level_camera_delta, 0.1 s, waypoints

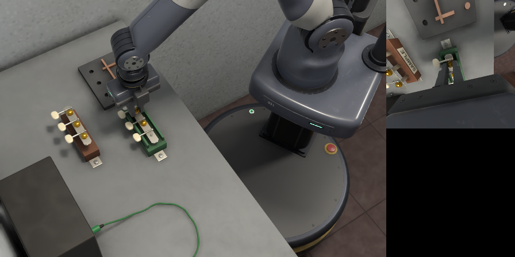R -94 1053 678, 0 100 0, 84 0 54, 13. Camera 1116, 3 86 51, 100 -4 0

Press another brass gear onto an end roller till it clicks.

R500504502500500500487
